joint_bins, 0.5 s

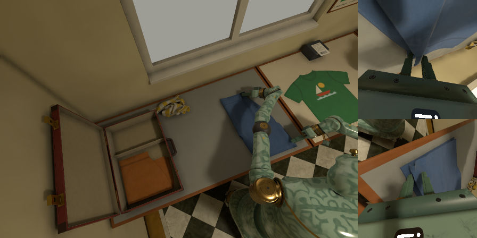R joints 94 41 -84 108 -88 75 -164, 464 -48 30, -29 60 -74, -24 71 67, 22. L joints 100 0 -87 27 69 -105 81, 780 236 30, 32 65 -69, -38 76 54, 22. Torso joints 142. Base. Camera 80 550 1110, 40 11 -91, 11 -99 -7

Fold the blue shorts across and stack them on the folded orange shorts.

142 140 126 145 109 129 156 51 133 140 137 157 140 122 148 51 128 128 128 128
